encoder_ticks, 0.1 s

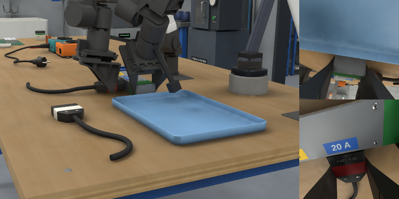R joints 25 11 116 46 94 33, 321 -166 15, 14 -2 -99, 14 99 0, 54. L joints 54 21 109 21 64 -36, 269 -78 16, -10 -62 -78, 99 -13 -1, 52. Camera 747 798 243, -48 -84 -24, -87 49 0
2332,2174,3371,2571,3120,2422,54,2666,2288,3284,2283,2778,1637,52

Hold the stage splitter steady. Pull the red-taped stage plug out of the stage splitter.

2332,2174,3371,2571,3120,2422,44,2666,2288,3284,2283,2778,1637,42
